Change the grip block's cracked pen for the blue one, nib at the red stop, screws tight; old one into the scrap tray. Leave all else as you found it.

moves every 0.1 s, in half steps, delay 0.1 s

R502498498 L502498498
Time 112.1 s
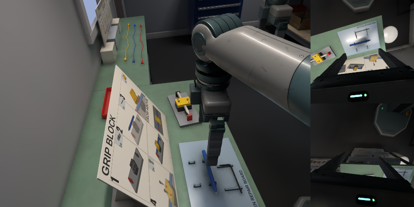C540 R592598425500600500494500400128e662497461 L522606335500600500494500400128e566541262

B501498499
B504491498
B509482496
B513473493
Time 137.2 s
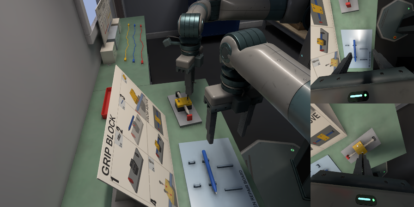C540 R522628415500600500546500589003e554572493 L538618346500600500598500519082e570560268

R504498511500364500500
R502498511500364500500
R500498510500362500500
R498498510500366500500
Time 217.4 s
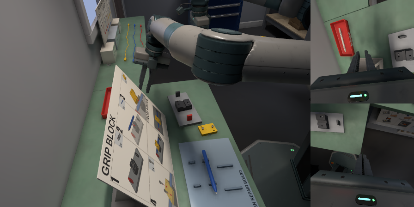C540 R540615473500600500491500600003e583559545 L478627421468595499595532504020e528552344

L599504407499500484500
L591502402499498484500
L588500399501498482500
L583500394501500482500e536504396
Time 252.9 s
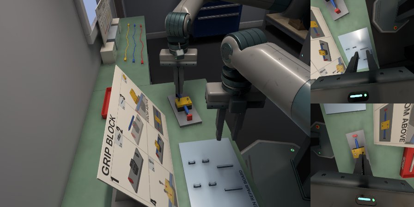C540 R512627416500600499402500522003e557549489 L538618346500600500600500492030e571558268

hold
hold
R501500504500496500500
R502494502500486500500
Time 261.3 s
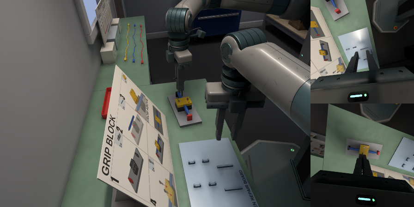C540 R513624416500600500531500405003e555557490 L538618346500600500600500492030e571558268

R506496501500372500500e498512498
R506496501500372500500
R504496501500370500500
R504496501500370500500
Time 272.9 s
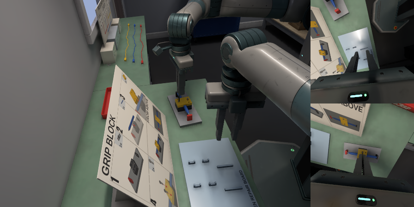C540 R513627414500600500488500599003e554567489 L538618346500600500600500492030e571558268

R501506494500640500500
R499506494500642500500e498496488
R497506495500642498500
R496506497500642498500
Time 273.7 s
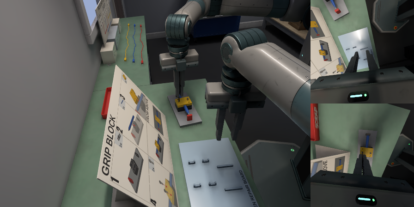C540 R512627412500600500600500502003e554564487 L538618346500600500600500492030e571558268

R497506508500642498500
R499506508500636498500
R499506508500620498500e500498498
R501506508500598498500e500494498
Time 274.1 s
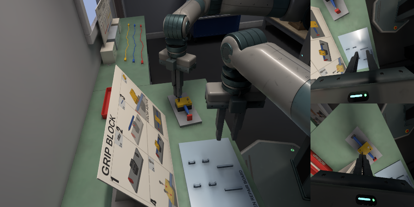C540 R510627413500600499569500428003e554563487 L538618346500600500600500492030e571558268

R501506506500576498500
R503506507502560498500
R503506507502552498500
R505506507502550500500
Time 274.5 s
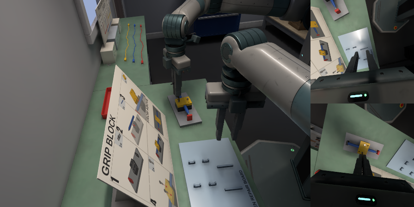C540 R510627413500600500531500405003e554561487 L538618346500600500600500492030e571558268

R505506507500548500500
R505506507500548500500
R503506507500548498500
R503506505500548498500e499496494
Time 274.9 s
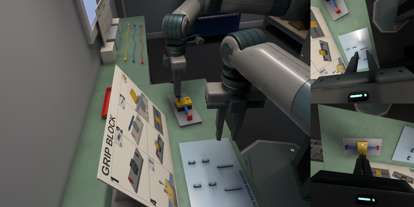C540 R510627414499600499503499400003e554561488 L538618346500600500600500492030e571558268

R503506505502548498500
R505506505502548500500
R505506505502548500500
R505506507500548500500
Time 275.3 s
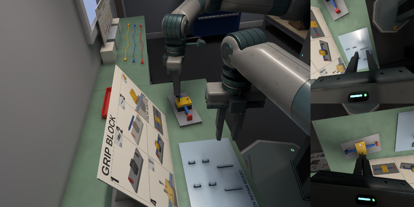C540 R510627414500600500475500403003e554559487 L538618346500600500600500492030e571558268

R505506507500548498500
R505506507500548498500
R505506505502548498500
R505506505502548500500
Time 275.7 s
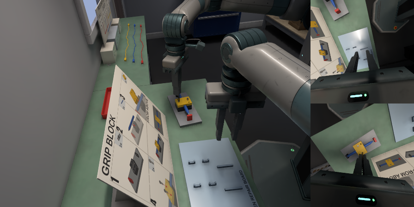C540 R510627415500600499449499414003e555559488 L538618346500600500600500492030e571558268

R505506505502548500500
R507506505500548500500e500494498
R507506505500548498500
R507506505500548498500
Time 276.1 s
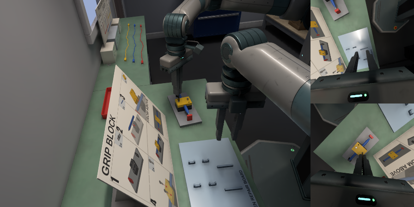C540 R510627415499600499427499432003e555558489 L538618346500600500600500492030e571558268

R507506505502550498500
R507506505502550498500
R507506505502548498500
R508506503500548500500
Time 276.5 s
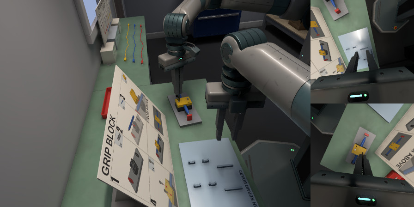C540 R511627416500600499411500455003e555557489 L538618346500600500600500492030e571558268

R508506503500548500500
R508506503502548500500
R508506503502548498500e499496492
R508506503502548498500e499494492 L502498500
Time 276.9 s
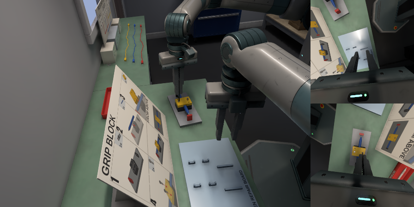C540 R511627416499600499402499482003e555556490 L538618346500600500600500492030e571558268

R508506503500548498500e501494496
R508506503500548498500
R508506503500548498500
R506506503500542498500
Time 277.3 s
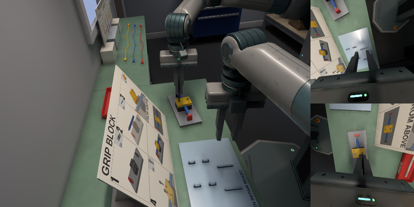C540 R512627416499600499400499510003e556554489 L538618346500600500600500492030e571558268

R506506503
hold
hold
hold
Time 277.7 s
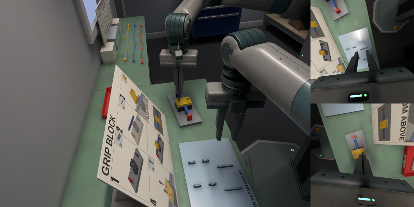C540 R512627416500600499403500524003e556554490 L538618346500600500600500492030e571558268

R504492503502494498500
R504480503502480498500
R504476503502444500500
R504482501500408502500
R506492501500384500500e498514500
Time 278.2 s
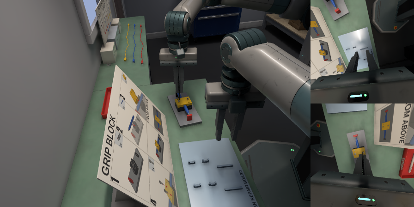C540 R512625416500600500401500511003e556553489 L538618346500600500600500492030e571558268

R506496501500374500500e496514497
R504496501500372500500
R506496501500372500500
R506496503500372500500
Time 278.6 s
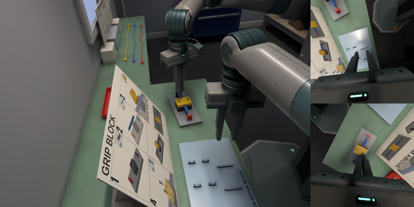C540 R513624416500600500419500442003e556555490 L538618346500600500600500492030e571558268

R506496501500372500500e496516497
R504496501500370500500
R504496501500370500500
R506496499500372500500e498512498
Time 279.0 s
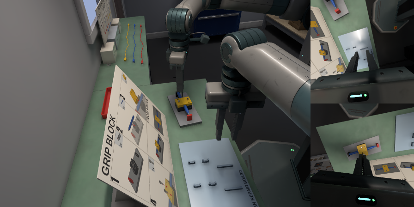C540 R513624416500600500483500401003e555558490 L538618346500600500600500492030e571558268

R506496501500372500500
R506496501500372500500
R504496501500372500500e498514498
R504496501500372502500
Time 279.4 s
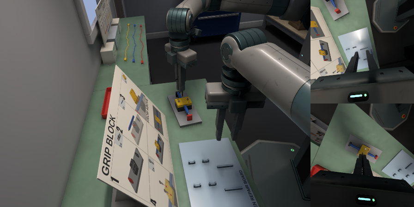C540 R514624416500600500558500418003e555560490 L538618346500600500600500492030e571558268

R504496501500370502500
R506496501500370500500e499506496
R506496501500372500500
R504496501500372500500
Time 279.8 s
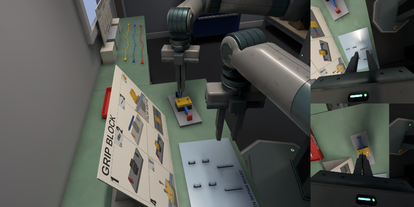C540 R514623416500600500599500483003e555562490 L538618346500600500600500492030e571558268

R504496501500372500500
R504496501500370500500e499508496
R506496501500370502500
R506496501498370502500
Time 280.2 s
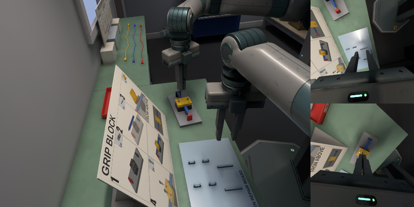C540 R514623416501600500582499557003e554563490 L538618346500600500600500492030e571558268

R506496501498372500500
R504496501500372500500e499506496
R504496501500374500500
R504496501500390502500
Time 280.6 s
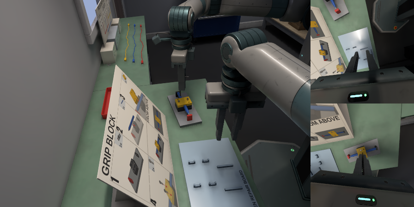C540 R515623415500600500518500598003e554565490 L538618346500600500600500492030e571558268

R506496501500410500500
R504498503500444500500
hold
hold
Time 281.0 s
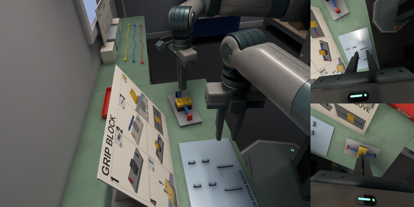C540 R515622415500600500461500592003e554566490 L538618346500600500600500492030e571558268

hold
hold
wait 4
R502498500500528500500
R500500500500558500500e499496494
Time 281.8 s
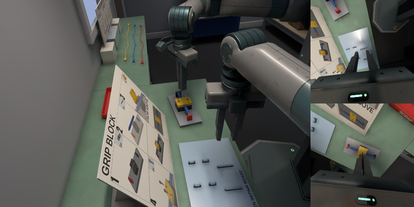C540 R515622415500600500459500591003e554566490 L538618346500600500600500492030e571558268

R498500500500590500500
R496502499500608502500
R496502499500616502500e499496494
R496504499500620500500
